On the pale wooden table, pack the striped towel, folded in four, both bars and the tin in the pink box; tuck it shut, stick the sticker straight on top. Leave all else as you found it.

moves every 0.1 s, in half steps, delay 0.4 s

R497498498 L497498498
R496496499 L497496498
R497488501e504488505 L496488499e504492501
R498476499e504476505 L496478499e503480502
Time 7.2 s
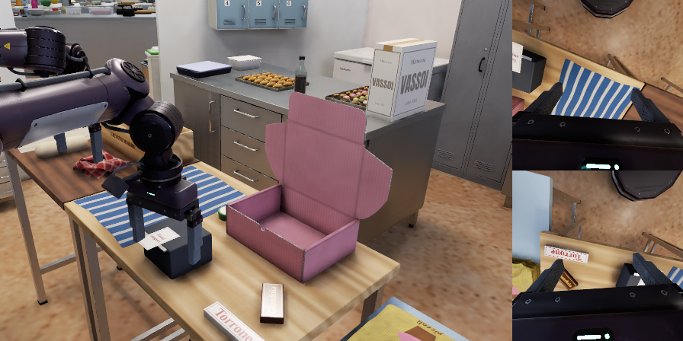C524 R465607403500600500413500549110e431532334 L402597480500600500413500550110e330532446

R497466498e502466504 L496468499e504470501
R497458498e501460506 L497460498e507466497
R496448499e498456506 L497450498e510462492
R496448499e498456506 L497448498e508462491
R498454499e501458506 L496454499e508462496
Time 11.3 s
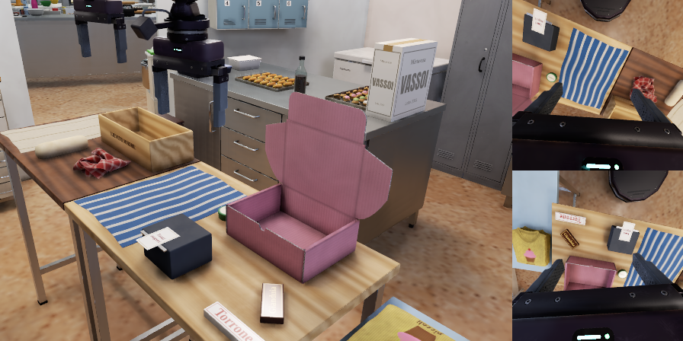C524 R475556428500600500415500552110e439482361 L414547508500600500415500553110e341482476

B514504498
hold
R494496494
hold
hold
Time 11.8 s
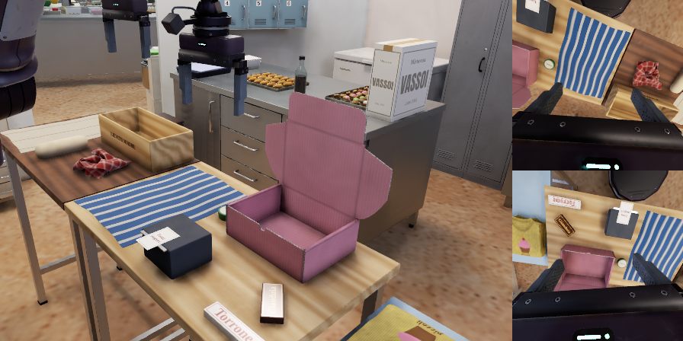C524 R482557444500600500416500554110e444482377 L423547525500600500416500554110e348482495

hold
hold
hold
hold
hold
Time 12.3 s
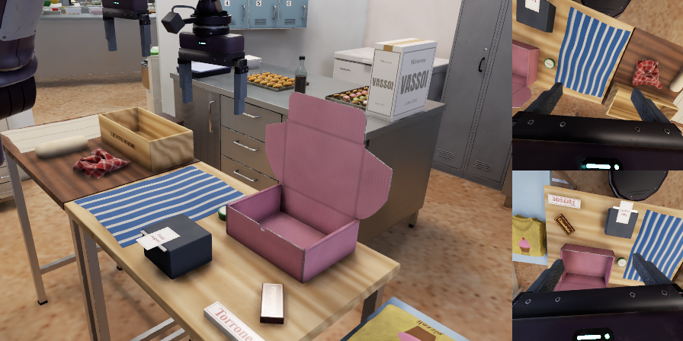C524 R482556443500600500416500554110e444482378 L423546524500600500416500555110e349482496

hold
R491520521510488492494 L494500508500520500478
R486542546520476484484 L493500522500540500460
R482554563525470481500 L491500525500550500460
R478560572530466477475 L491502525500554500460
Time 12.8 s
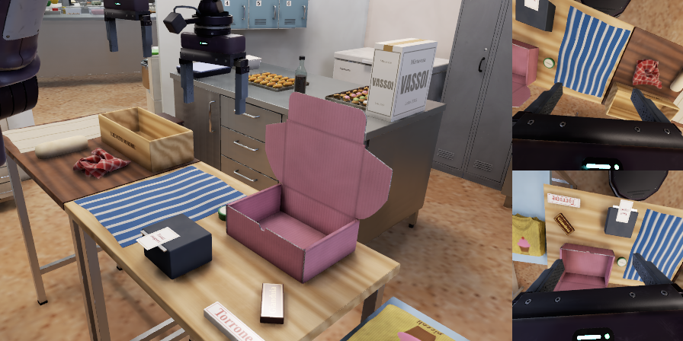C524 R482556444500600500416500554110e444482378 L423547525500600500416500555110e349482496

R474562574533462476500 L489510527501554498460
R474562574534462475473 L488522526501552498460
R473562576534462475500 L489544527500552500469
R473560576534462475491e536556500 L492566526500552500500
R472562575531462475500 L492584526500552500500
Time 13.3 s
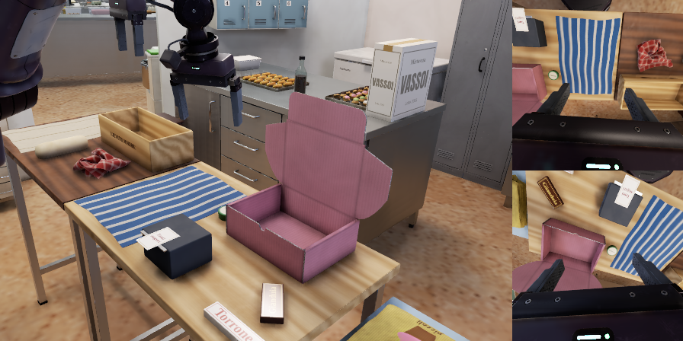C524 R480566455510598516408503538110e451492371 L423547529499600500437500577087e349481495

R470562574531462475491 L491592525500550500500e504534548
R470562574534462475500 L492596523501548498500e507546555
R471560572534462475491 L492596523501548498500e509552554
R473556566530466477500 L491590521500546500500e511554548
R477552557529468478491e507668490 L492584519500542500500e513554542
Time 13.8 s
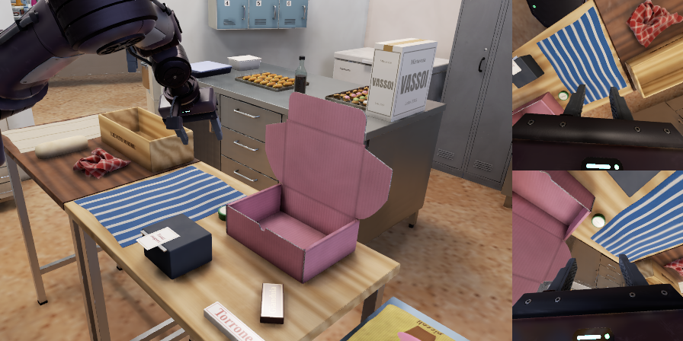C524 R473586478519582553402521503067e461508369 L421562538500600500488500599038e346483502

R478556555522468478500e487676498 L492584519501542498500e512560539
R472564560516464477500e478670522 L491590521501546498500e512568539
R469556554495468482500 L490594522500546500500e514574536
R478544526467480492500 L491594525500546500500e516574530
R491526503449492497500 L493582522500542500500e513570523
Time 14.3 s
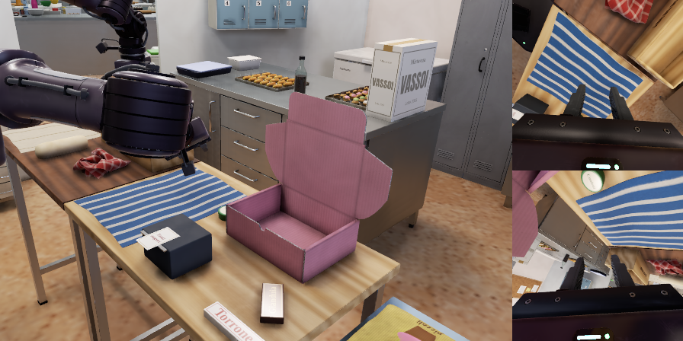C524 R465602498512559580412544481040e469541369 L419588544500600500532500595038e348496517

R497518491445498499497 L493566514501534498500e509562518
R498510484447500501497 L494542508501520498500e508544510
R497508483454500501500 L494514501500508500500
R497506486457500500497e522470601 L497500498
R496506488461500501500e533426584
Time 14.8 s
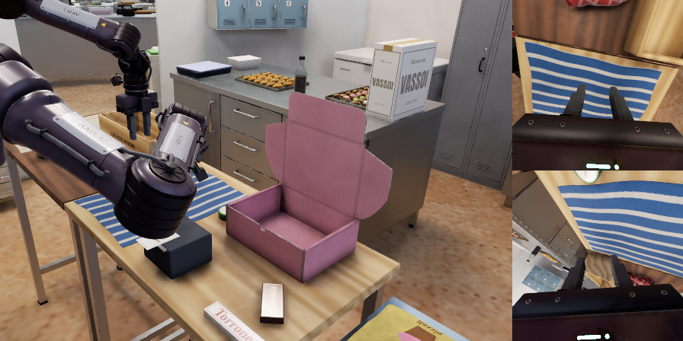C524 R460615508501570571424547454040e467571383 L418613550500600500569500573038e350515526

R499502490467500499500e532404572
R499502490468500501500e521402569 L496498499
R497502491467500499500e510404572
R498502489464500500500e497400584
R499500487462502499500e484408588
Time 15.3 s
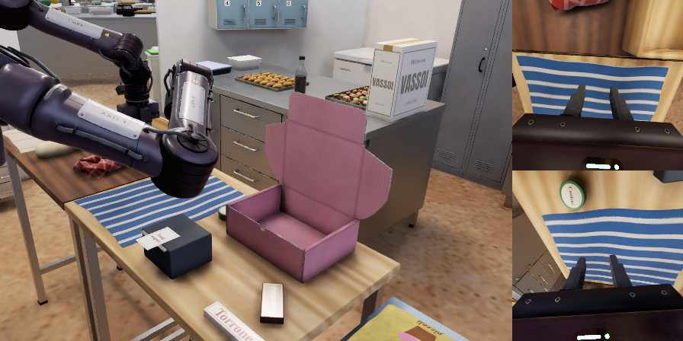C524 R460618505500593536425524438037e473566410 L418619552500600500576500566038e351520527

R501496491475502498500e483444561 Le507504497
Re491480525
hold
hold
R498498499
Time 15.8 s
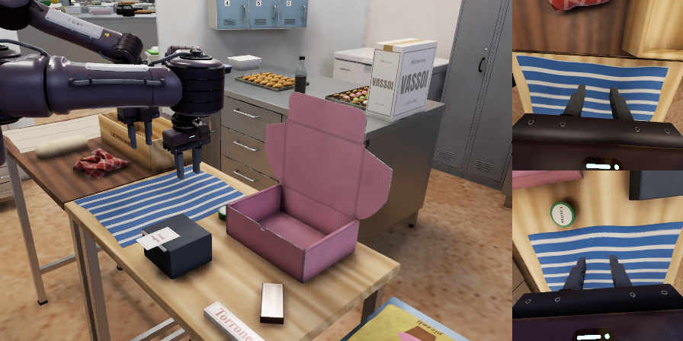C524 R460619503500600504425503434037e475539429 L418619552500600500575500566038e351520528

hold
hold
R494498501 L493500500
R494498498 L492498497
hold
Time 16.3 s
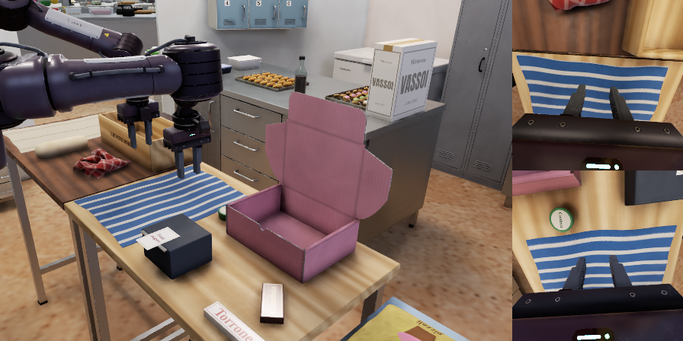C524 R460619502500600500424500435037e474537431 L418619551500600500575500566038e350520527

hold
hold
R498522499e496494514 L498522496
R498548499500498500500e493494517 L497548493500498500500e513542506
R499568497e493500517 L499570490
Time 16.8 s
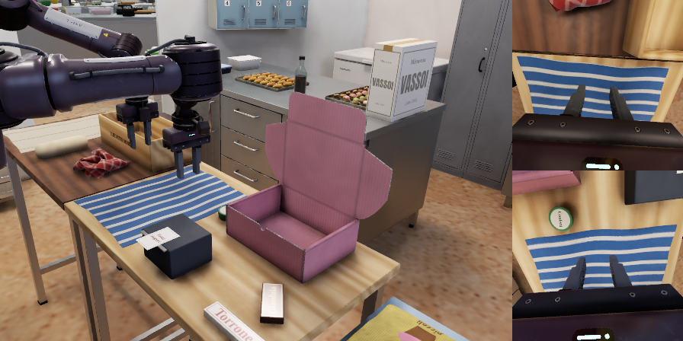C524 R460619503500600500424500434037e474537432 L417619552500600500575500566038e350520528

R501578496500498500500e493520517 L498582489500498500500
R501578496500496500500e492528519 L501578488501498498500
R499576494 L498576489501498498500e512570496
R498562496 L497564491501498498500e511564495
R497548498500500500500e491536513 L495550497e514542490
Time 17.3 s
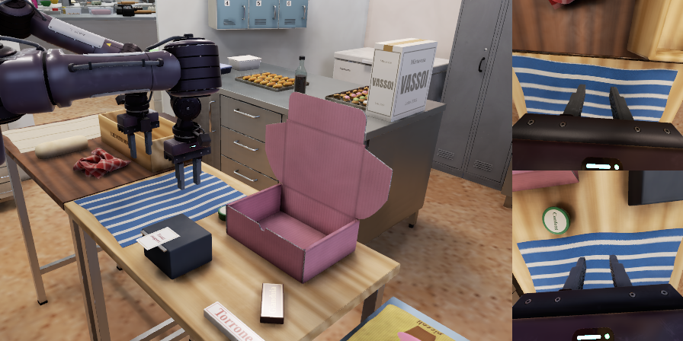C524 R460629502500600500425500434037e474536433 L417628550500600500575501566038e352527529

R498534499e493532510 L497534498e515532488
R497524498 L497522498e510532492
L497512498e507520493
R497510498
hold
